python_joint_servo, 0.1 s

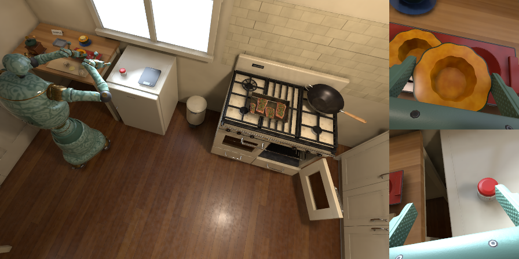R joints 56 70 -33 130 79 -95 -102, 527 -331 1076, 76 0 -65, 0 -100 1, 110. L joints 74 9 -68 82 50 -95 -90, 660 11 962, 74 -3 -68, -5 -100 -1, 102. Torso joints 296. Base. Camera -561 -1398 2474, 44 8 -90, 26 -96 4
right.servo_j([0.978, 1.214, -0.572, 2.270, 1.384, -1.651, -1.784])
right.gripper.move(0.110)
left.servo_j([1.296, 0.161, -1.189, 1.436, 0.869, -1.663, -1.571])
left.gripper.move(0.102)
torso.move(0.296)
base.move(0.000, 0.000, 0.000)

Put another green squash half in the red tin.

right.servo_j([0.977, 1.216, -0.571, 2.270, 1.384, -1.647, -1.785])
left.servo_j([1.347, 0.040, -1.219, 1.228, 0.834, -1.485, -1.707])
left.gripper.move(0.099)
